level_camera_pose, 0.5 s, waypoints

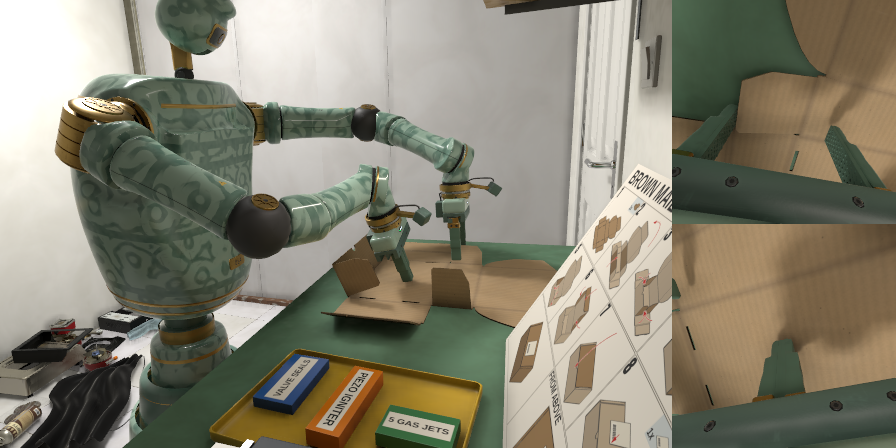R 126 332 909, 32 93 15, -34 26 -90, 0. L 264 319 1026, 4 100 -6, -35 -4 -93, 93. Base. Camera 349, -1 23 97, 100 6 0
R531583477532593515466526410000 L566580506504600494465496407093 B500500500

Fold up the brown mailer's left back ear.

R532585477532594515466526410000 L561569494504600493465495407088
